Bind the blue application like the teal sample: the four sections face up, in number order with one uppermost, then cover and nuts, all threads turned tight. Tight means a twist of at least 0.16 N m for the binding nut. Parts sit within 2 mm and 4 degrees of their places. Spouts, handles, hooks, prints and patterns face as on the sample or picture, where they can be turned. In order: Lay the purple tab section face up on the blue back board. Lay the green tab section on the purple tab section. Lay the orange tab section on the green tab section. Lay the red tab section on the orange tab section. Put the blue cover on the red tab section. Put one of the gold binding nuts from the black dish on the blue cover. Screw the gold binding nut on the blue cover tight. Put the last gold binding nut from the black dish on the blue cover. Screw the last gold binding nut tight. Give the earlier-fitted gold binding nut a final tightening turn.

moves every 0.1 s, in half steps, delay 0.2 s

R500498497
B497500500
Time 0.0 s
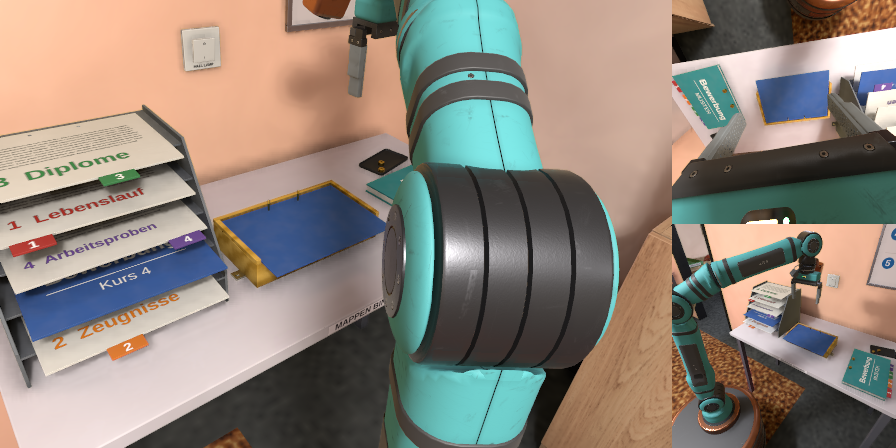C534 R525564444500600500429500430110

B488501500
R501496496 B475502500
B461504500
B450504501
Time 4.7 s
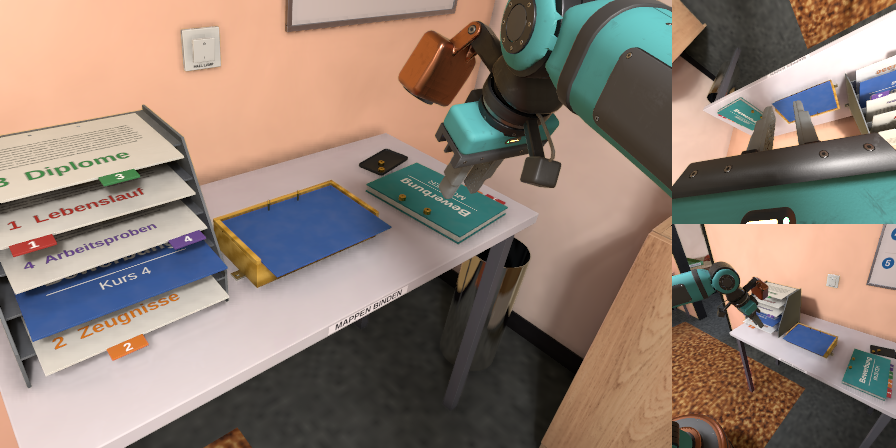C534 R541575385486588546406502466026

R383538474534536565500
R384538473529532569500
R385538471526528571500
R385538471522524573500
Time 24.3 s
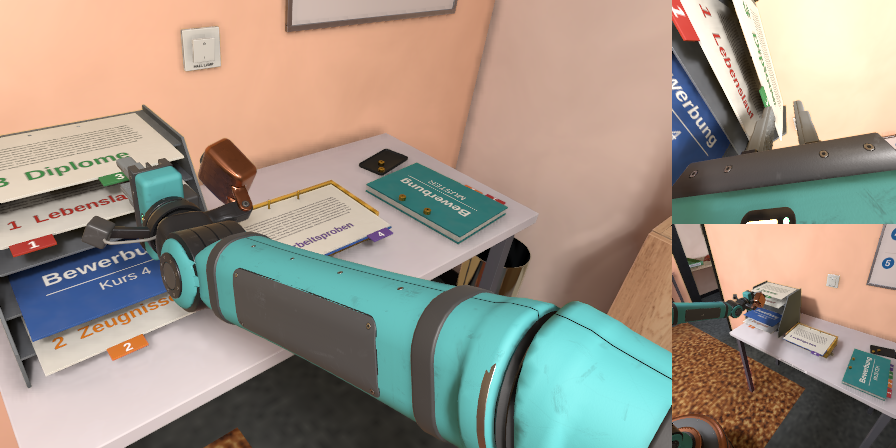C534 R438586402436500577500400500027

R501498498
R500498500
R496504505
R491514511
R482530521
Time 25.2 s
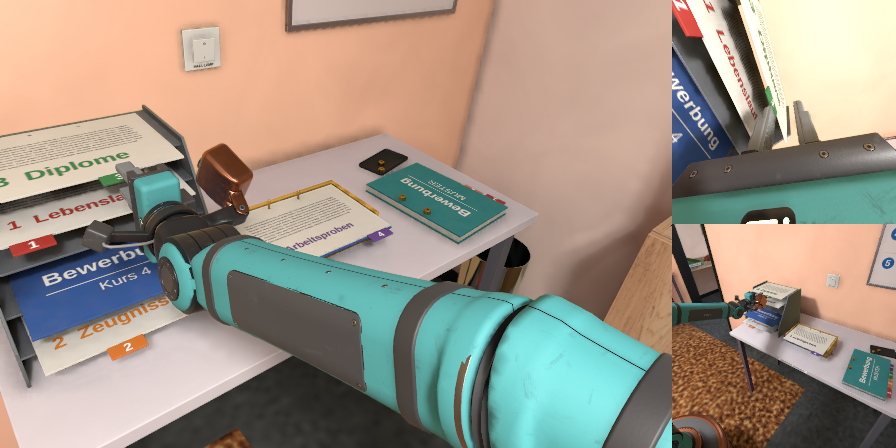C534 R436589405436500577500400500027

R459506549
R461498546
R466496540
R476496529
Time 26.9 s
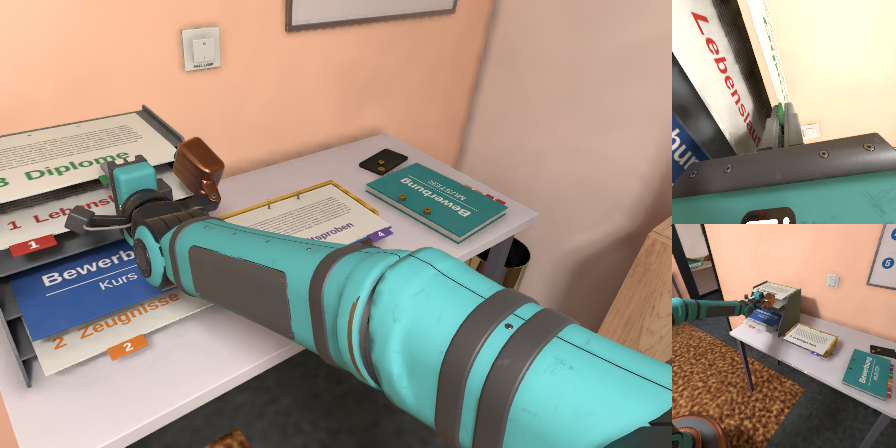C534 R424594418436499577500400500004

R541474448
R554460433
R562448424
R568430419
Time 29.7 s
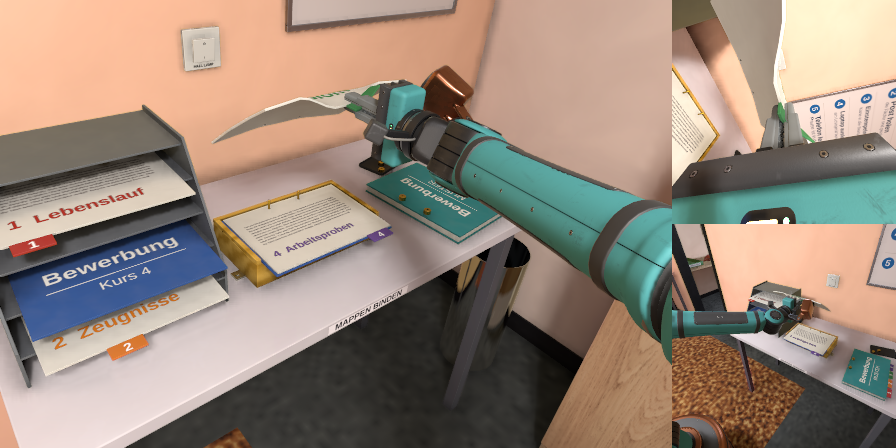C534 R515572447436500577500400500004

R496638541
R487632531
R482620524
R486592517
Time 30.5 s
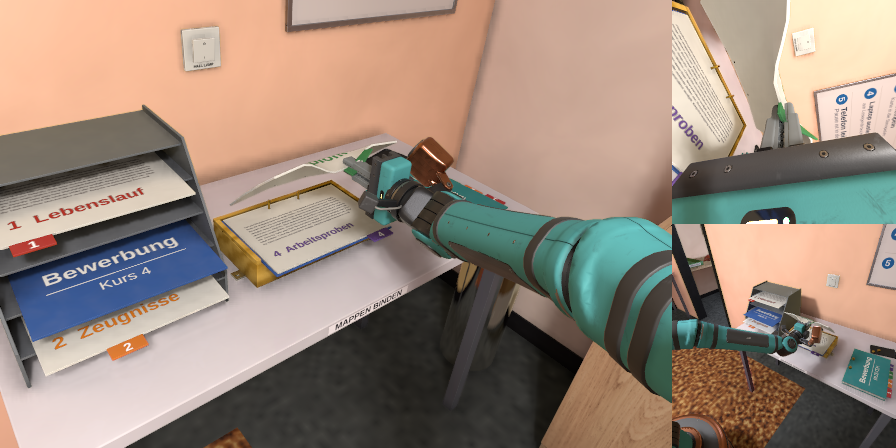C534 R514605457436500577500400500004

hold
hold
hold
hold
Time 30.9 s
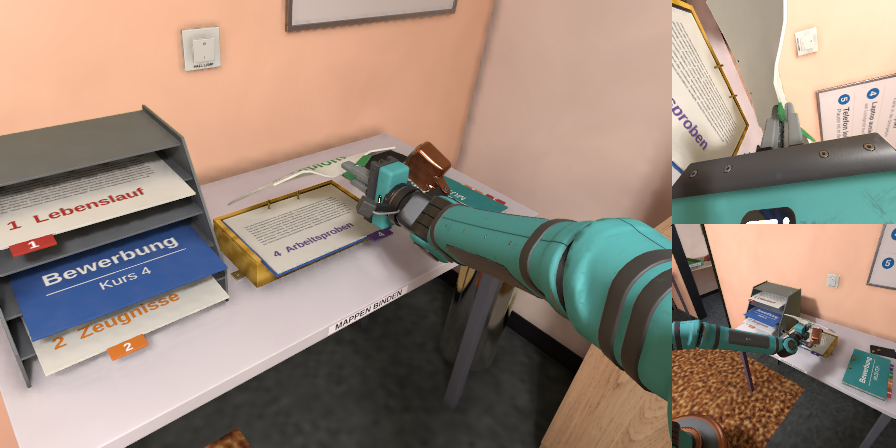C534 R514606457436500577500400500004

R498496496
hold
hold
hold
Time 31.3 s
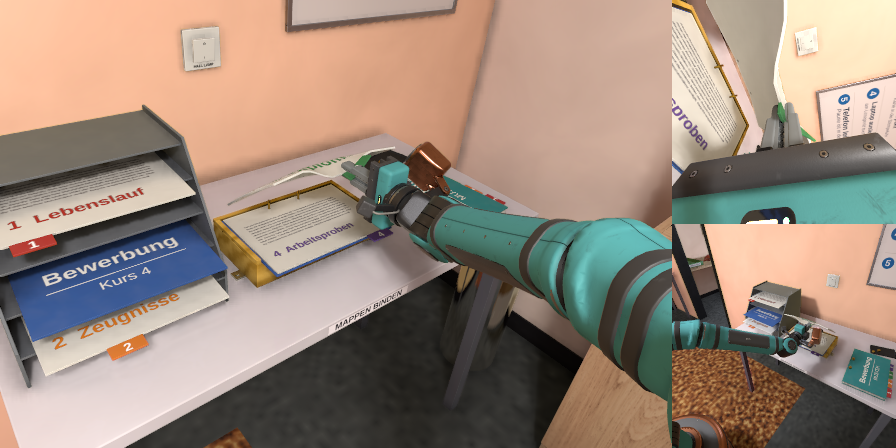C534 R514606457436500577500400500004

hold
R493496505
R486496514
R471498531
R461498546
R460504547
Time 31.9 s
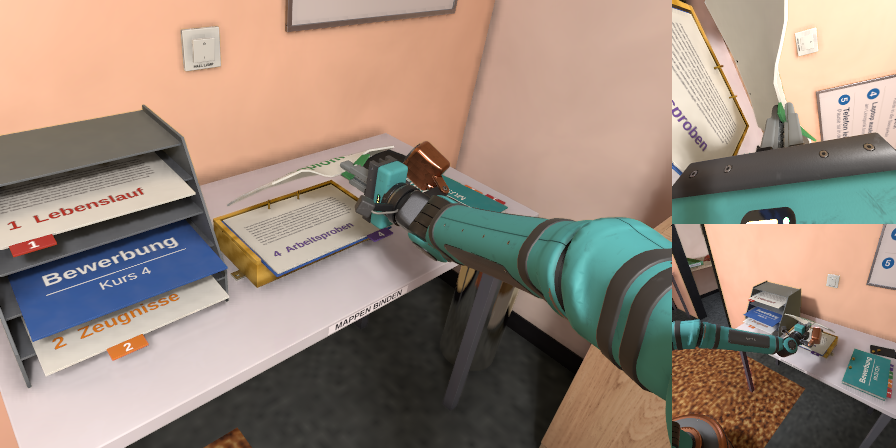C534 R513606458436500577500400500004

R468516538
R488530514502502501500
R506544490
R524556468
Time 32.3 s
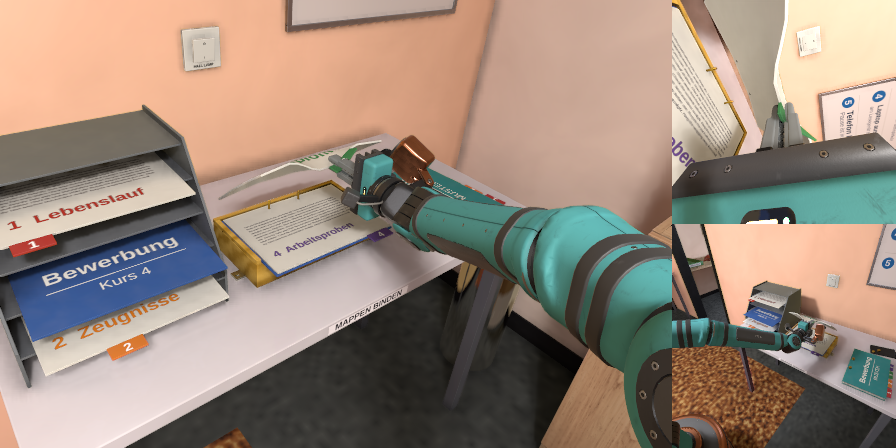C534 R508607465436500577500400500004

R534564453
R539574450
R537580453
R529580462
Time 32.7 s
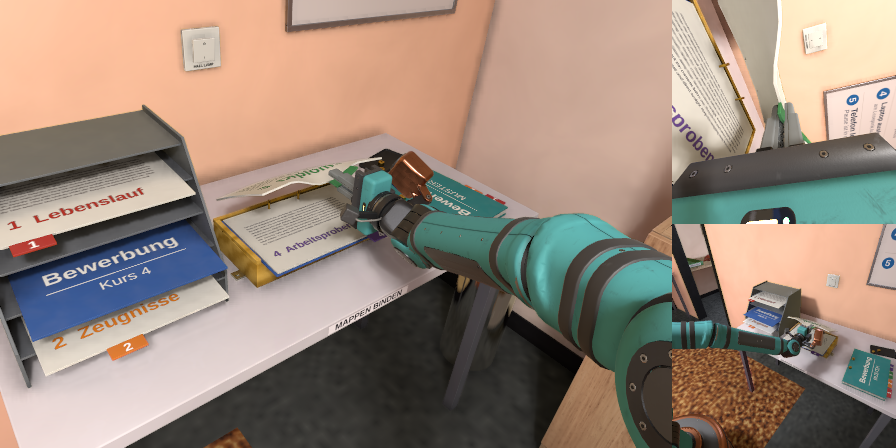C534 R510615463437499577501400500004

R522578471
R515566479
R510556485
R506542490
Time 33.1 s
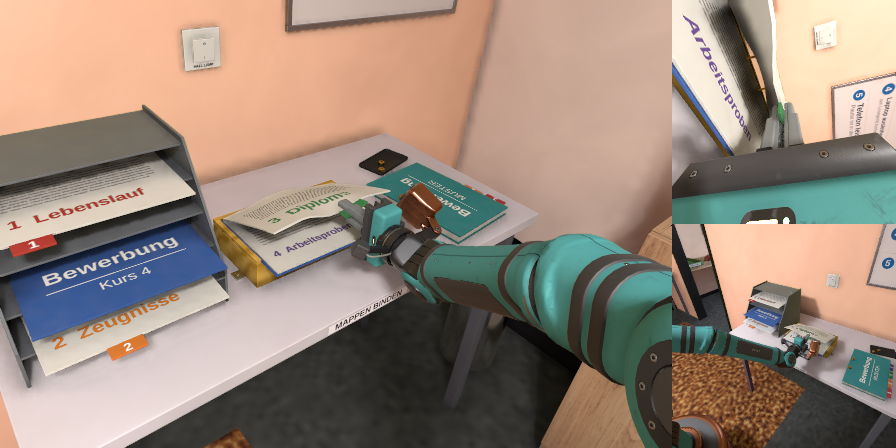C534 R515628456437499577501400500004

R504530493
R501518496
hold
R501502498
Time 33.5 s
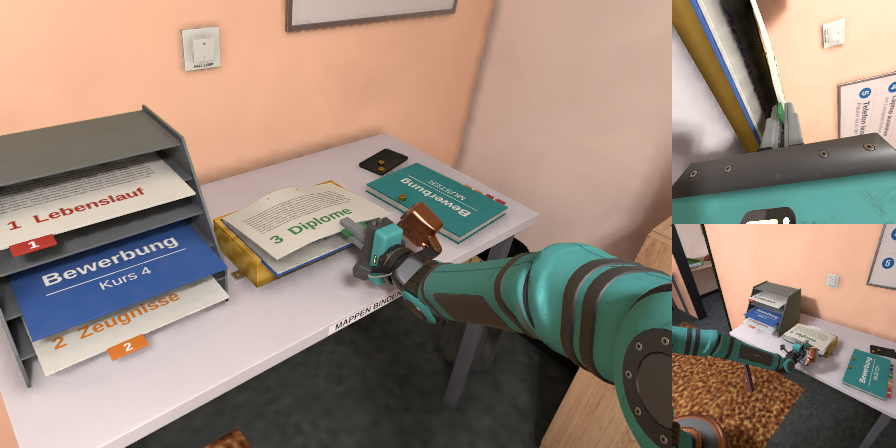C534 R516636455437499577501400500004

hold
hold
hold
R500496497
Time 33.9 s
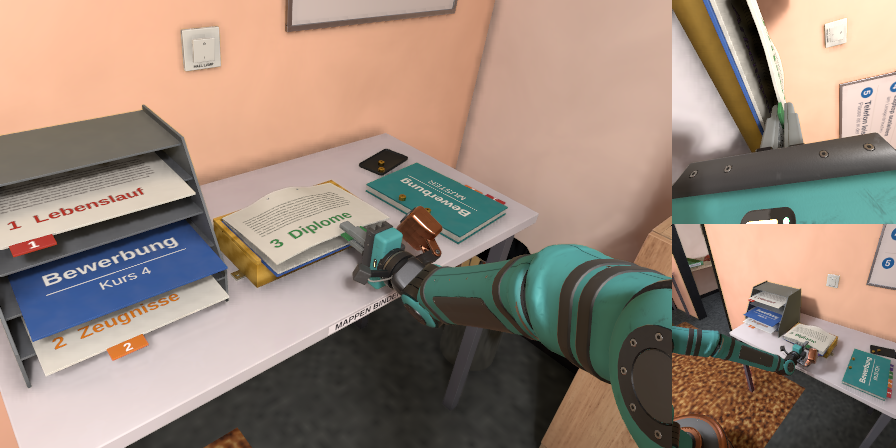C534 R516637455437499577501400500004

R501496496
R501498493
hold
R502498494
R502496494
R504496495
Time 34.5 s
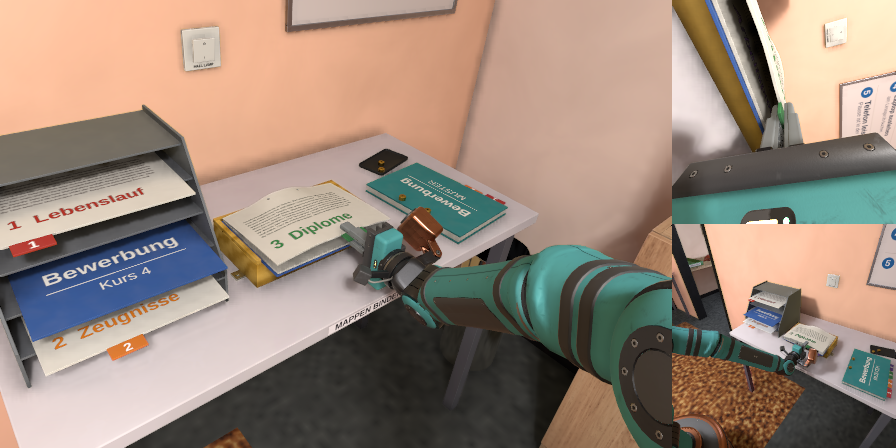C534 R516637454437499577501400500004

hold
R503496500
hold
R500496500
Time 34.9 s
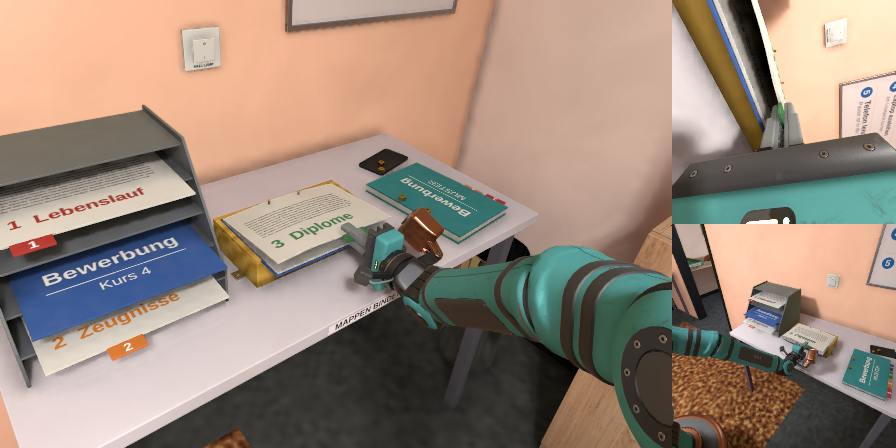C534 R517637454437500577501400500004

R499496502
R498496499
hold
hold
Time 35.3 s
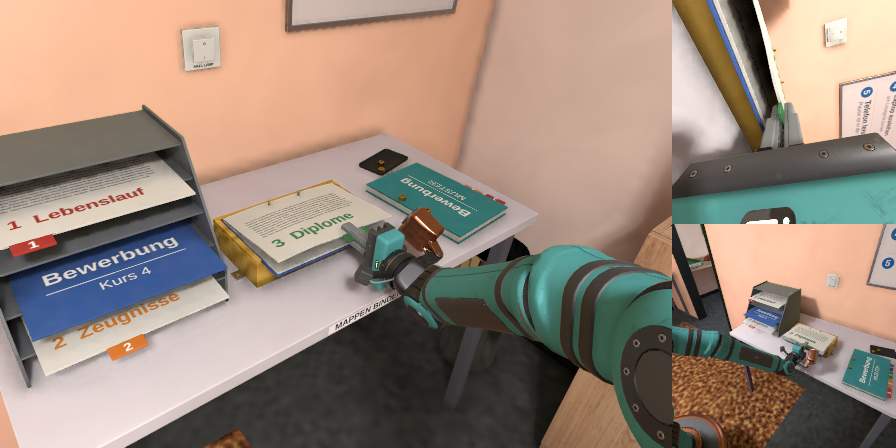C534 R517637454437500577501400500004

R500496497501500498511
hold
hold
R500496497500500500500
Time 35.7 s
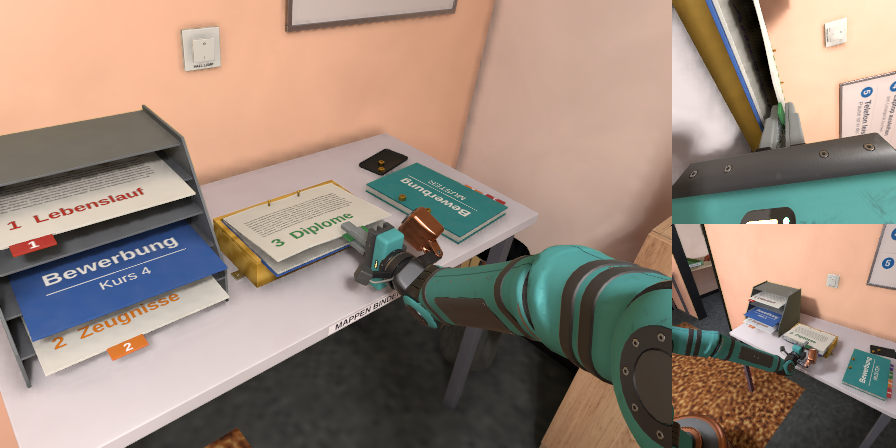C534 R517637454437500577501400500015

R501496496
R506498489
R512500482
R524500468
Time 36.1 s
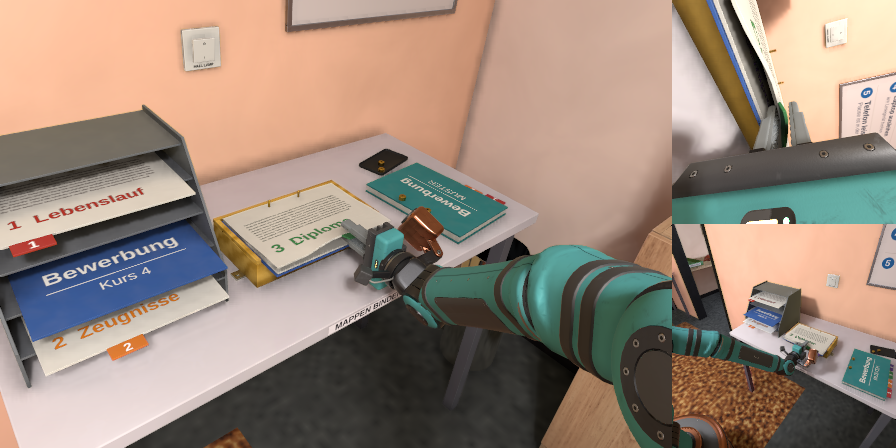C534 R517637454437500577500400500015

R535498454
R546496437
R551496425500500500511
R540496416
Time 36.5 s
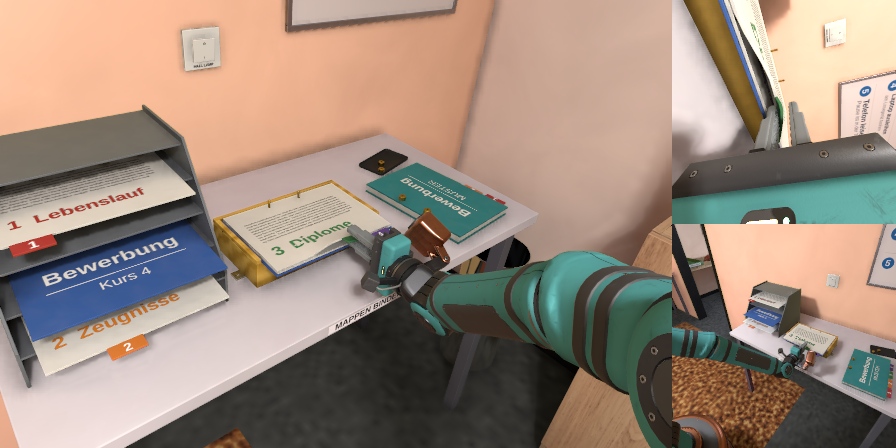C534 R521638449437500577500400500015

R517496413
R478496410
R443496409
R412496405
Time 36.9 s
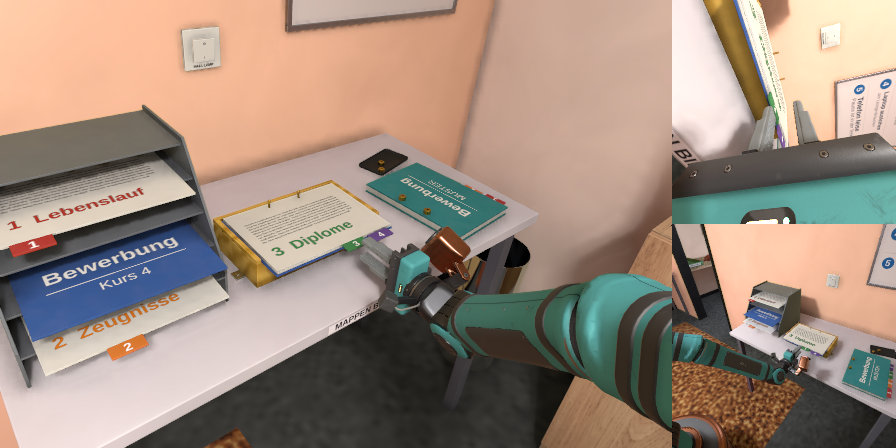C534 R526638438437500577500400500026

R397494402
R389494402
R388494401
R386494399
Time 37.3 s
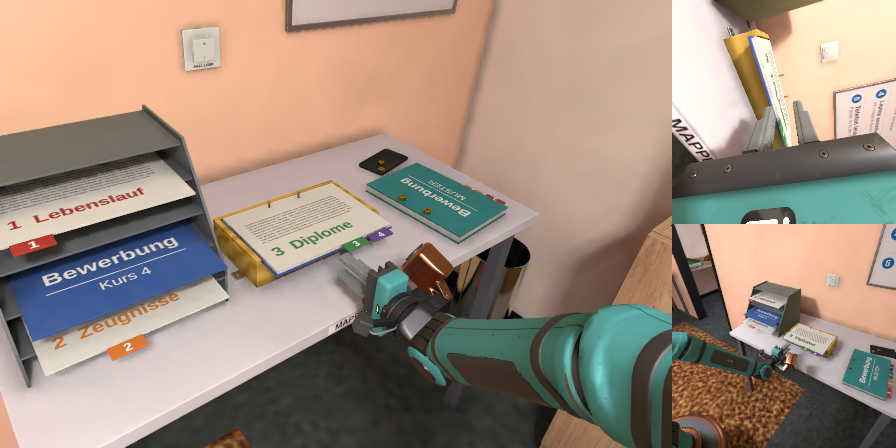C534 R513637424437500578500400500026

R386494399
R384494398
R386494400
R386496400
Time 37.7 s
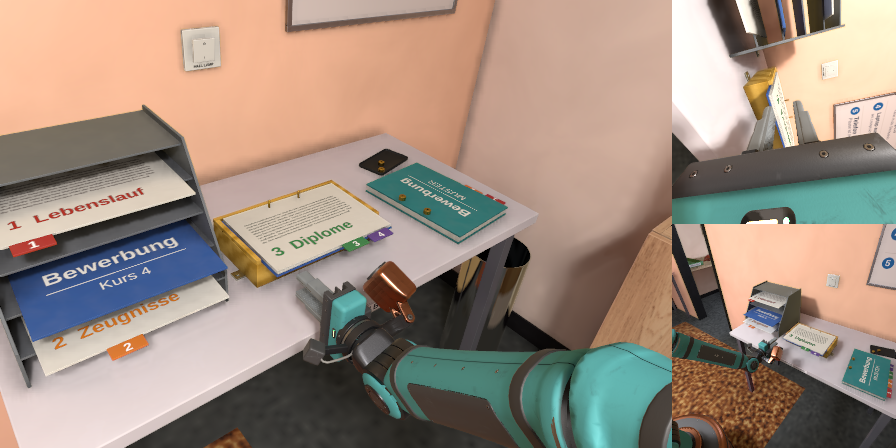C534 R496637409437500578500400500026

R386494400500498500500
R386496400
R387494401
R397494408
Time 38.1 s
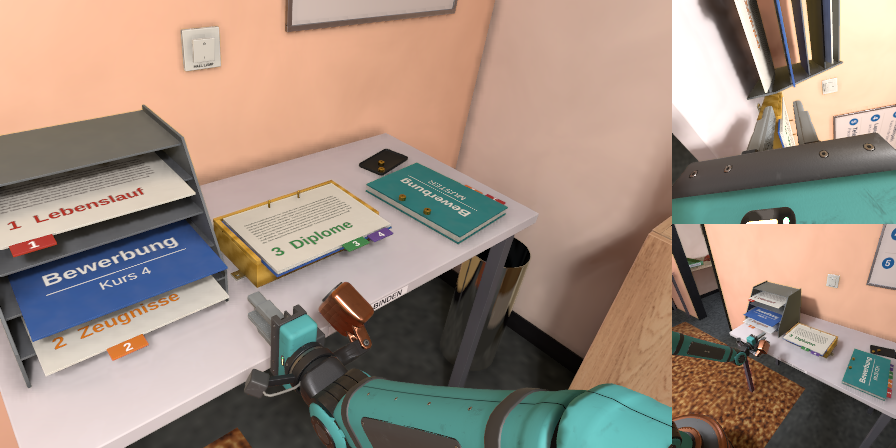C534 R479636394437500578500400500026

R411494420
R431496439
R453496456
R472496474
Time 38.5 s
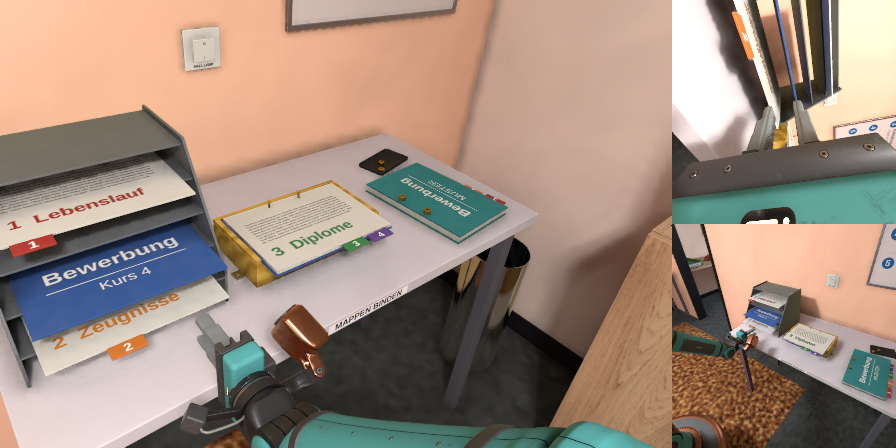C534 R463636381437500578500400500026

hold
hold
hold
R501498498
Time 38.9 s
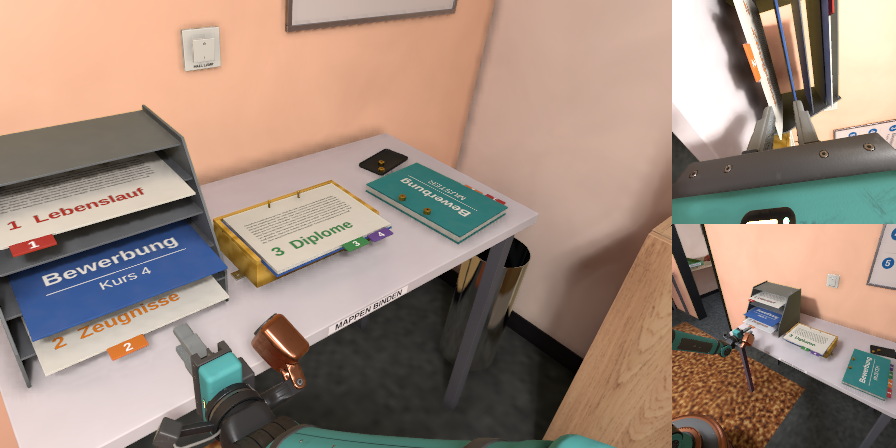C534 R458636377437500577500400500026

hold
hold
hold
R503498500
hold
R502498501
R502498501
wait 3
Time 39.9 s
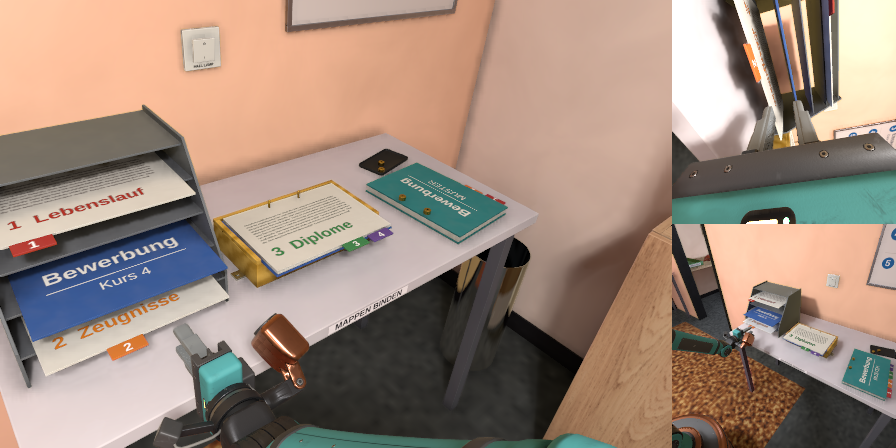C534 R458636377437500577500400500026

R497504503
R491514511
R482530524
R474542535
R467542543
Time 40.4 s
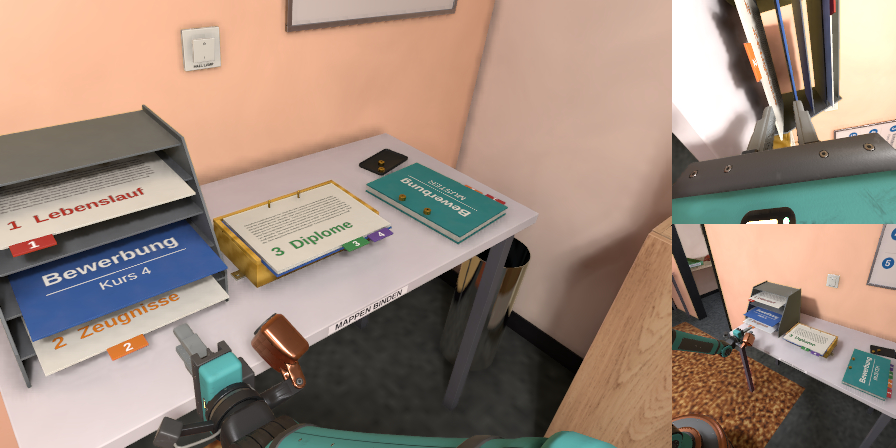C534 R458637377437500577500400500026

R463534548
R462518549
R461506551
R462500546
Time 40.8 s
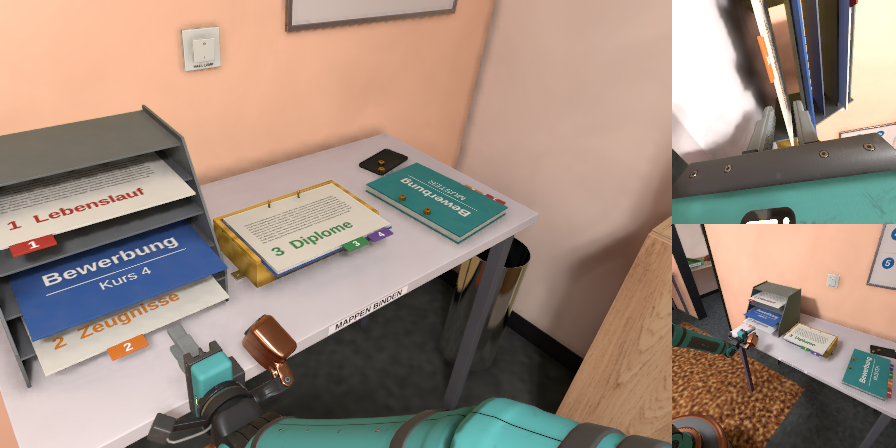C534 R453643383436500577500400500026

R466498542
R474496531
R483496520
hold
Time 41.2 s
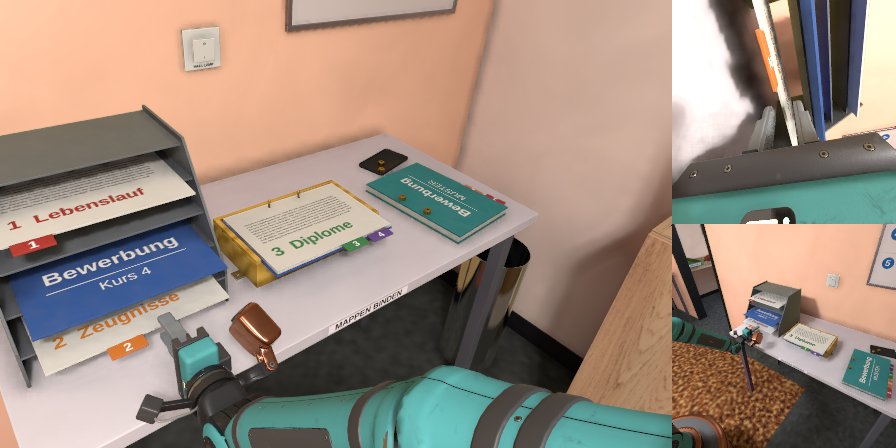C534 R447644391436500577500400500026

hold
hold
R501496498500500500475
hold
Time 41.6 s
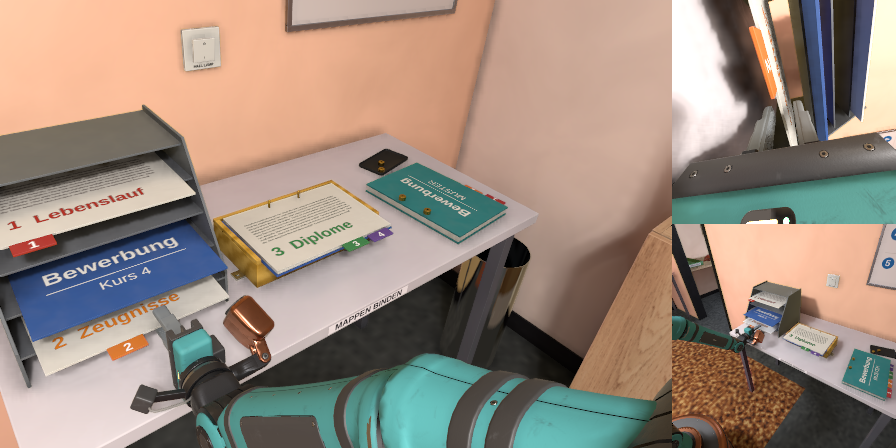C534 R445644394437500577500400500026

hold
hold
hold
hold
